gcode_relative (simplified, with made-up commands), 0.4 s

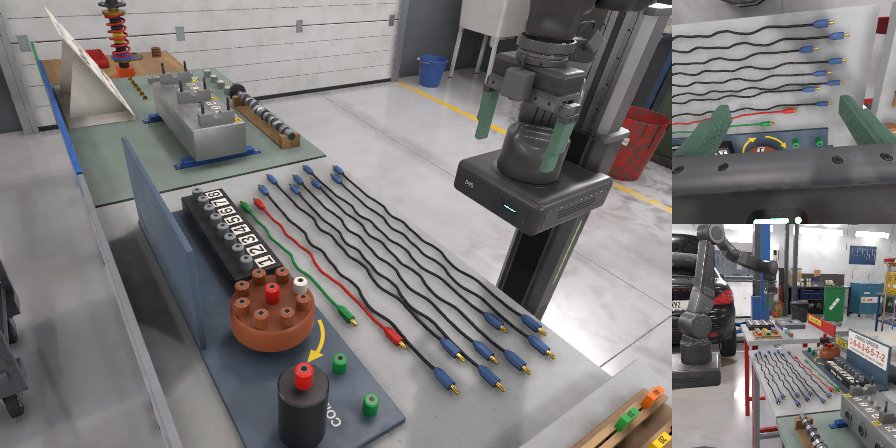R 458 207 323, 0 0 -100, 0 100 0, 110. Base. Camera 1021 575 590, -47 -68 -57, -84 53 6

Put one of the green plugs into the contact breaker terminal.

G91 G1 X-0.1 Y0.6 Z-33.5
